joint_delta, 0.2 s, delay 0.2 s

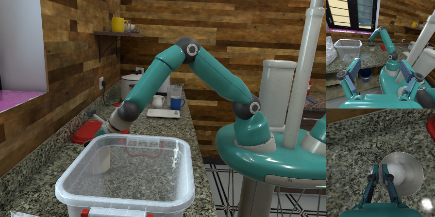R joints 66 27 95 -88 29 -69, 204 -782 914, -15 -64 -75, -97 24 -1, 8. L joints 7 8 98 58 107 77, 347 115 1313, -33 -94 -10, -94 31 12, 96. Torso joints 563. Camera 1020 -512 1324, -96 -1 -27, -3 100 5

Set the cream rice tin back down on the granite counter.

R500511499487505512492
